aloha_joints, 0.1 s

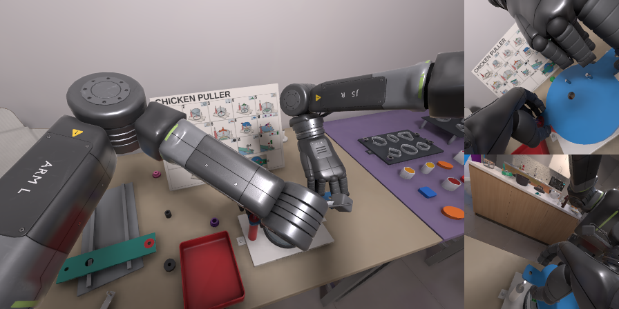R joints 120 17 -132 83 -41 107 38, 396 -192 174, -5 -23 -97, -97 -22 10, 47, tips 15 16 125, 24 78 125, 6 78 126, -10 40 66, -21 39 59. L joints 104 1 -103 117 67 -101 130, 354 -40 117, 4 6 -100, -96 -27 -6, 28, tips 15 -26 124, 21 -69 125, 4 -68 124, -12 -60 120, -28 -66 110. Torso joints 327. Base. Camera 86 6 546, 75 6 -66, 8 -100 0
[1.809, 0.016, -1.803, 2.036, 1.161, -1.765, 2.273, 0.29, 0.015, -0.026, 0.124, 0.021, -0.069, 0.125, 0.004, -0.068, 0.124, -0.012, -0.060, 0.120, -0.028, -0.066, 0.110, 2.088, 0.300, -2.297, 1.446, -0.708, 1.864, 0.657, 0.49, 0.015, 0.016, 0.125, 0.024, 0.078, 0.125, 0.006, 0.078, 0.126, -0.010, 0.040, 0.066, -0.021, 0.039, 0.059, 0.327, 0.000, 0.000, 0.000]

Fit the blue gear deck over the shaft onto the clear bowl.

[1.808, 0.016, -1.801, 2.033, 1.163, -1.766, 2.278, 0.14, 0.024, -0.064, 0.107, 0.020, -0.045, 0.116, 0.004, -0.058, 0.121, -0.012, -0.060, 0.120, -0.028, -0.066, 0.109, 2.085, 0.300, -2.297, 1.448, -0.713, 1.858, 0.654, 0.50, 0.015, 0.015, 0.125, 0.024, 0.078, 0.125, 0.006, 0.078, 0.126, -0.010, 0.040, 0.066, -0.021, 0.039, 0.060, 0.327, 0.000, 0.000, 0.000]
